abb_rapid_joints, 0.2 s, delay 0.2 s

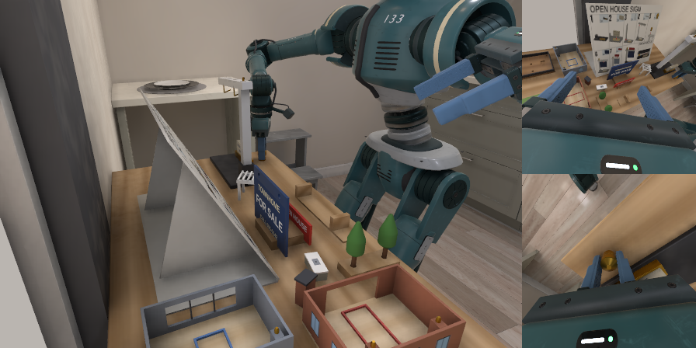R joints 74 50 -96 121 -108 80 -80, 356 -180 21, -1 0 -100, 45 89 -1, 26. L joints -21 56 64 118 -75 86 -23, 356 431 302, 69 -48 -54, -55 -84 3, 110. Torso joints 437. Base. Camera 722 765 394, -33 -86 -40, -93 36 -1
T_ROB_R: MoveAbsJ [73.9,50.3,-96.5,120.9,-108.1,79.7,-80.1], vmax, fine, tool0;
T_ROB_R: g_MoveTo 26.4;
T_ROB_L: MoveAbsJ [-20.9,56.3,64.0,118.2,-75.4,86.4,-23.0], vmax, fine, tool0;
T_ROB_L: g_MoveTo 110.0;
Set_torso [436.5];
Set_base [0.0,0.0,0.0];

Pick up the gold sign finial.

T_ROB_R: MoveAbsJ [78.0,50.7,-96.6,124.8,-104.8,81.7,-80.8], vmax, fine, tool0;
T_ROB_R: g_MoveTo 0.0;
T_ROB_L: MoveAbsJ [-20.9,56.2,64.0,118.2,-75.5,86.4,-23.2], vmax, fine, tool0;
Set_base [-0.1,-0.1,0.0];
